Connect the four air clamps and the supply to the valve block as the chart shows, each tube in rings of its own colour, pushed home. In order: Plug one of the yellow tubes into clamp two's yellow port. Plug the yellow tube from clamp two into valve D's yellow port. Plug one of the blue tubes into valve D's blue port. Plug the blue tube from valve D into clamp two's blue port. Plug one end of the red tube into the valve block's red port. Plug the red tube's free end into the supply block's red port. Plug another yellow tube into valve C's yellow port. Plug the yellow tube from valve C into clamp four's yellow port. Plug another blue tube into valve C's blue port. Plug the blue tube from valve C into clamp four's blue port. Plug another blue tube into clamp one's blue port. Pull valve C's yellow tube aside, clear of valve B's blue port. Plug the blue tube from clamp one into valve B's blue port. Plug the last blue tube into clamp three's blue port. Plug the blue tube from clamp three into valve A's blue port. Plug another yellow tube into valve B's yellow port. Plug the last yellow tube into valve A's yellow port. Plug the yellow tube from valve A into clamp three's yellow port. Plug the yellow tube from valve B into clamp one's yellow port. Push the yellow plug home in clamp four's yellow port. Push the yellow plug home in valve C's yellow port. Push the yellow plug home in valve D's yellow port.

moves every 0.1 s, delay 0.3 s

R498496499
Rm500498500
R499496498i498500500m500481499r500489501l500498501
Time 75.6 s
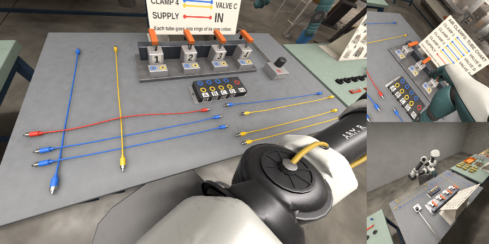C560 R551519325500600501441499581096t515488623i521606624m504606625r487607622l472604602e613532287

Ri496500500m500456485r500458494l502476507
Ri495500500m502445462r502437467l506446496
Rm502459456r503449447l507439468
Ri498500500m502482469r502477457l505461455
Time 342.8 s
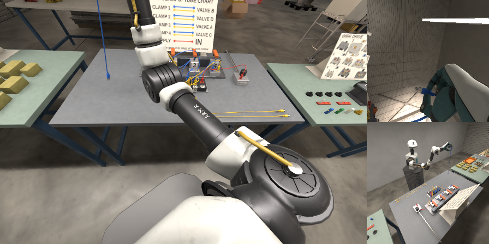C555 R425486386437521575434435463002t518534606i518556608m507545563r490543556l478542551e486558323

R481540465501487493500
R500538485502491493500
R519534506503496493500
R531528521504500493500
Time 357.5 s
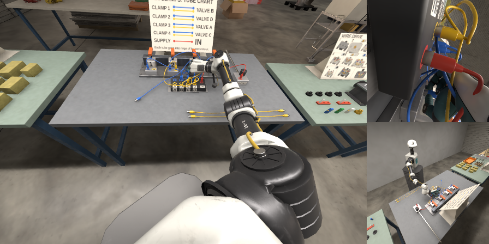C555 R517612439469542585405495468001t514535606i518557609m507545563r490543556l478542551e557586328

R501506499
R501507498
hold
hold
hold
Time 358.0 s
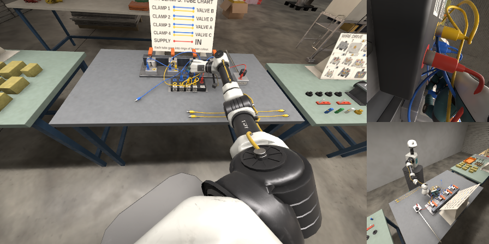C555 R517612440469542585405495468001t514535606i518557609m507545563r490543556l478542551e557586328

R501503498
R500499498
R501497498
R501496498
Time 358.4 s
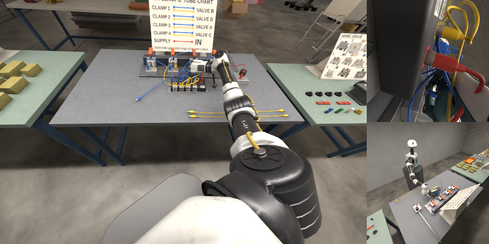C555 R517612440469542585405495468001t514535606i518557609m507545563r490543556l478542551e557586328

hold
hold
hold
hold
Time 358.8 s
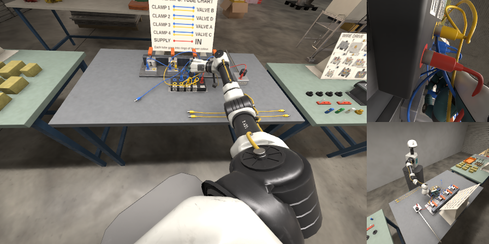C555 R517611439469543585405495468001t515535606i518557609m507545563r490543556l478542551e558586327

hold
Rt505520488i504480486
Rt504514492i503486490m500499503r500499502l500499501
Rt503502498i500499496m500498507r500498507l501498505
R501497498t502494502i498508499m499500508r500498506l501497506
Rt502493500i498510499m499499508r500499507l501498506
Rt501491501i499510500r500499505l500499504
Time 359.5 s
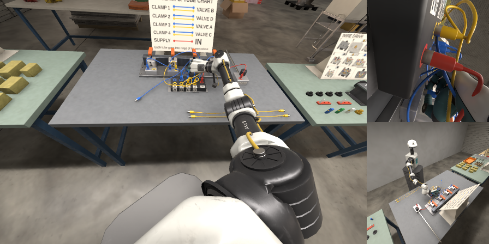C555 R517611439469542585405495468001t515535606i519557609m507545563r490543556l478542551e558586327

Rt500496500i499504500r500499503l500500502
Rm500500501l500500502
R499497497i500498500
R501494494
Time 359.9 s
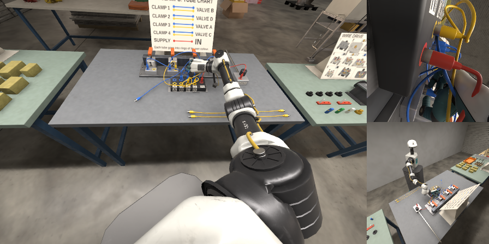C555 R517611439469542585405495468012t517528606i517567607m506543573r490540565l479539558e558586327

R503489490i500499500r500501500
R505484486
R505479483
R503474483
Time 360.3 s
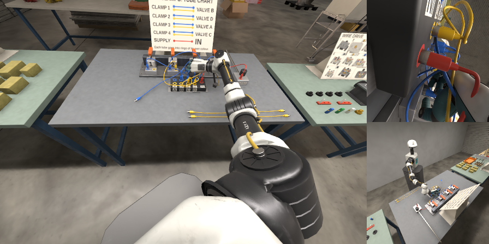C555 R517610438469542585405495468013t517527607i517567607m506543574r490540566l479539560e559587327

R499471485498499501500
R491468481493498501500
R483466475488497502500
R476467467484497501500
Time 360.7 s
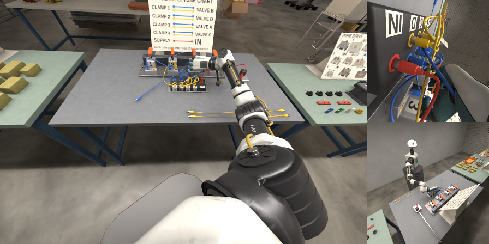C555 R519602432469542585405495468013t517527607i517567608m506543574r490541566l479539560e569587322

R471470461480497501500
R467474456478498500500
R465479453477499500500
R463483450477500499500
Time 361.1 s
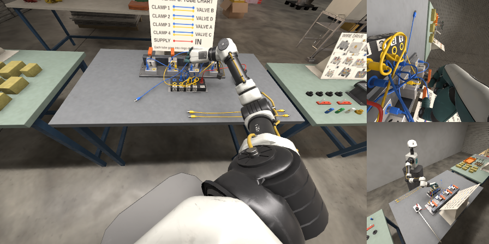C555 R511589421465557575407487466013t517527607i517567608m506543574r490541566l479539560e573584322

R463488449477501499500
R463493448477501499500
R463497448477502500500
R463503450476504500500
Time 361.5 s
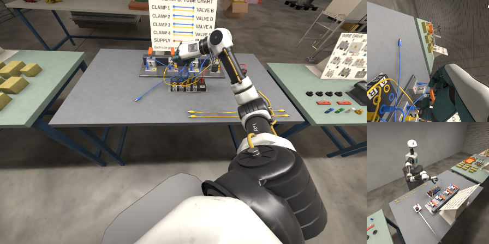C555 R497583401466578552407478471013t517527607i517567608m506543574r490541566l479539560e571585323

R464510455474507499500
R466517466474509499500
R469521477474511500500
R472524488475513500500
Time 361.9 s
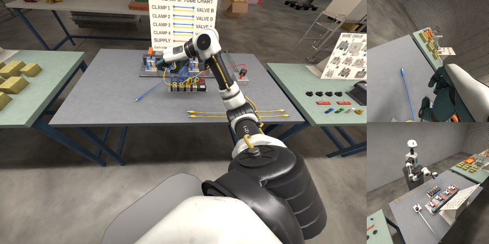C555 R482584379468591525406471485013t517527607i517567608m506543574r490541566l479539560e562591323

R474526498476515499500
R475528508477516498500
R476529515478517497500
R477528519481517496500
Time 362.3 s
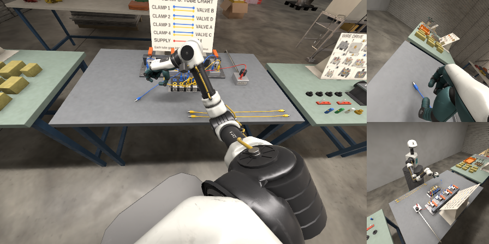C555 R470594370470595495405471512013t517527607i517567608m506543574r490541566l479539560e546602320

R478526521483516496500
R479522520485514496500
R480519518488513496500
R482514515490511496500
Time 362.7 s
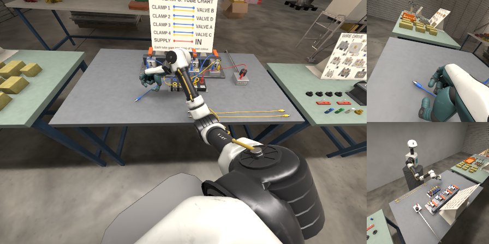C555 R460606376470591472411484542013t517527607i517567608m506543574r490541566l479539560e530605318

R486509512493508497500
R492504507496505498500
hold
hold
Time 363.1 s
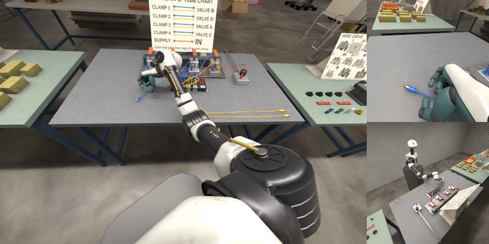C555 R452614383470587460418498558013t517527607i517567608m506543574r490541566l479539560e518601319

hold
R500498499501500500500
hold
R497500494
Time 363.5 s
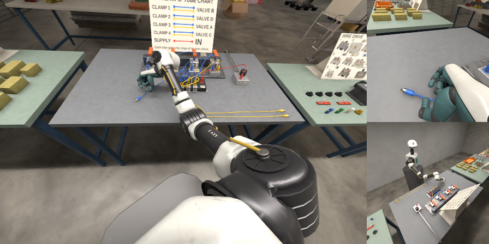C555 R450615384469586459420500560013t517527607i517567608m506543574r490541566l479539560e515599320

R491502487
R486506481500499500500
R483511479
R486515482501499500500
R491517488
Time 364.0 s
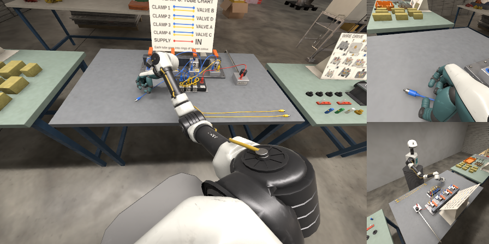C555 R448616381469586460420500560013t517527607i517567608m506543574r490541566l479539560e514601318

R496515494t500505500i500495500
R499512497
R500507498i500495500
Ri500495500
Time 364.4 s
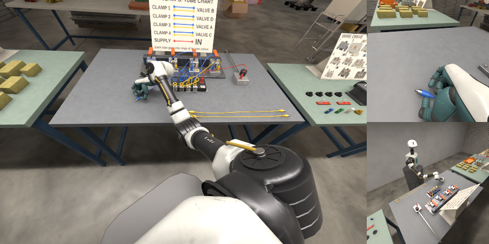C555 R443623375470587460419499559013t517527607i517567608m506543574r490541566l479539560e512606313

Ri501495500
Rt500498500i501495500
Rt500497500i501495500
Ri500495500
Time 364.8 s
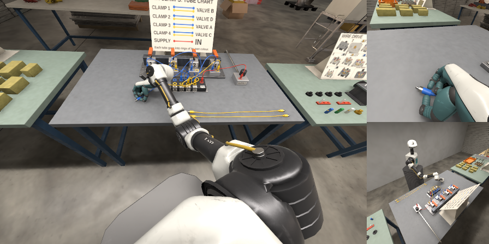C555 R443625375470587460419499559006t518532606i518561608m506543574r490541566l479539560e512607312

Rt500503499i500497498l500500499
Rt500512496i501491495m500500498r500500498l501500498
Rt501519491i503486490m500500497r500500497l501500497
Rt502520490i504483489m500500497r500500497
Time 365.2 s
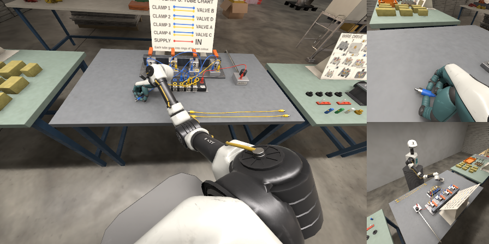C555 R443625375470587460419499559005t518529606i519556608m506543574r490541566l479539560e512607312

Rm500500497r500500497l501500497
Rm500500497r500500497
Rm500500497l501500498
R503493499500499499500m500500497r500500497l500500498
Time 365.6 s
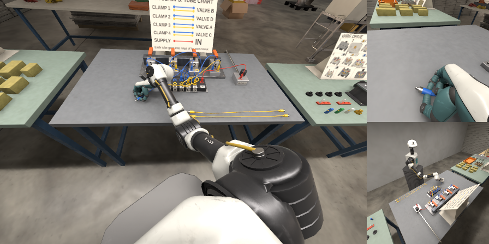C555 R443625375470587460419499559001t518534605i519556607m506543571r490540563l479539557e512607312

R506486499501499498500
R510481491506497495500i504483489m500500497r500501497l500500498
R513484479511494491500t501514493i503486492m500500497l500501498
R517488468516492488500t501512494i503488493r500501498
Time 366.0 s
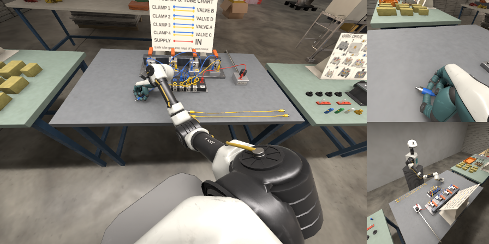C555 R444624375471587460419500558000t518534606i519556607m506543567r490540560l479539554e512607312

R520490462520492487500t501514492i503486491m500501498
R526483464524494488500t502516491i504484490r499501499l500501499
R531472472526496489500t502517489i504483488m500501499
R532460486528499492500t502518489i504482488r499501499l500501499
